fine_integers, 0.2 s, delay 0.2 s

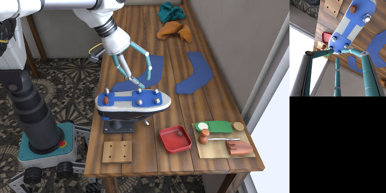R 499 -297 221, 44 -11 -89, 18 98 -3, 31, tips 0 -22 200, 19 11 199, -19 10 199. Base. Camera 386 -862 710, 16 70 -70, 98 -20 1
49947,-29667,22146,2370,26625,-937,3079,0,-2162,19965,1944,1055,19948,-1895,1046,19910,0,0,0

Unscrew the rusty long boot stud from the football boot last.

41062,-30496,23305,6129,26923,-127,3054,0,-2117,19965,1934,1060,19953,-1910,1048,19908,-11,3,-1
